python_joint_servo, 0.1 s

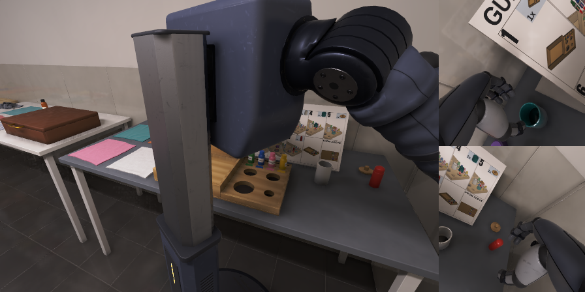R joints 37 37 -28 119 42 -92 25, 524 -188 283, 0 0 -100, 95 30 0, 55, tips 15 12 124, 24 82 126, 7 82 126, -10 41 66, -22 39 60. L joints 9 40 5 91 43 -67 -7, 539 447 128, 0 1 -100, -100 6 0, 48, tips 15 -15 124, 21 -78 126, 4 -78 126, -13 -78 121, -27 -80 109. Torso joints 812. Base. Camera -282 -368 534, 54 72 -43, 80 -61 -2
right.servo_j([0.643, 0.652, -0.482, 2.071, 0.733, -1.606, 0.435])
right.gripper.move(0.055)
right.move_thumb(0.015, 0.012, 0.124)
right.move_index(0.024, 0.082, 0.126)
right.move_middle(0.007, 0.082, 0.126)
right.move_ring(-0.010, 0.041, 0.066)
right.move_little(-0.022, 0.039, 0.060)
left.servo_j([0.162, 0.692, 0.089, 1.593, 0.753, -1.161, -0.123])
left.gripper.move(0.048)
left.move_thumb(0.015, -0.015, 0.124)
left.move_index(0.021, -0.078, 0.126)
left.move_middle(0.004, -0.078, 0.126)
left.move_ring(-0.013, -0.078, 0.121)
left.move_little(-0.027, -0.080, 0.109)
torso.move(0.812)
base.move(0.000, 0.000, 0.000)

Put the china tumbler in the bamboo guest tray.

right.servo_j([0.637, 0.641, -0.497, 2.073, 0.723, -1.597, 0.431])
right.gripper.move(0.080)
right.move_thumb(0.015, -0.001, 0.124)
right.move_index(0.024, 0.095, 0.126)
right.move_middle(0.007, 0.096, 0.126)
right.move_little(-0.021, 0.039, 0.060)
left.move_thumb(0.015, -0.016, 0.124)
left.move_index(0.021, -0.078, 0.125)
left.move_ring(-0.013, -0.079, 0.121)
